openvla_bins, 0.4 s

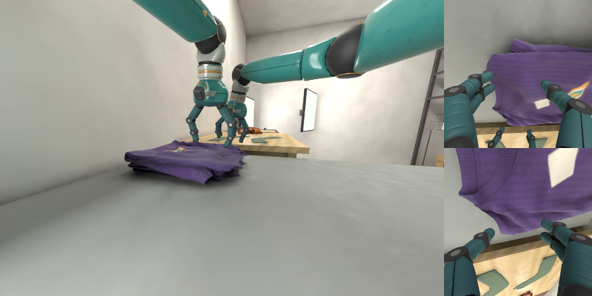R 35 -49 625, -15 87 46, -94 -27 21, 77, tips 0 -48 146, 12 46 147, -12 46 147. L -30 -26 408, -1 94 35, -95 -12 28, 78, tips 0 47 146, 12 -49 147, -12 -48 147. Base. Head -28 10. Camera 167, 0 -98 -17

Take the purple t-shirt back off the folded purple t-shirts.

124 129 129 120 132 110 147 128 131 128 128 128 128 128 128 128 129 136 132 130 128 128 151 128 133 128 128 127 128 128 125 128 128 128 128 128 128
